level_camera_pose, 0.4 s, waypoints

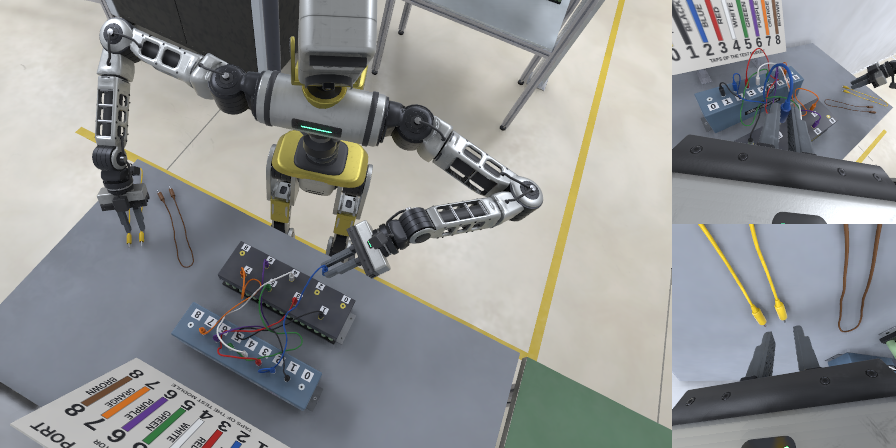R -467 1042 491, 10 87 -49, 98 0 19, 26. L 60 812 300, -84 44 -33, -36 0 93, 11. Base. Camera 1102, 8 89 45, 100 -9 0
R383761373510587451598500519026 L515703325416544467464500593011 B500500500

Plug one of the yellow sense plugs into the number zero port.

R383761373510587451598500519025 L513731328416543467464500593000
